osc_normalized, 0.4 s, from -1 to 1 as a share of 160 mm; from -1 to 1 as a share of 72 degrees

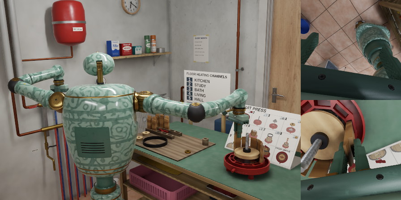R 58 -738 176, 0 1 -100, 86 51 1, 13. L 361 376 295, 0 0 -100, 0 -100 0, 110. Base. Camera -1484 -454 714, 97 12 -21, 11 -99 -3

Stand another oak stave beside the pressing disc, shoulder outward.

[-0.004, 0.006, -0.054, 0.000, 0.000, 0.000, 1.00, 0.000, 0.000, 0.000, 0.000, 0.000, 0.000, -1.00, 0.000, 0.000, 0.000]
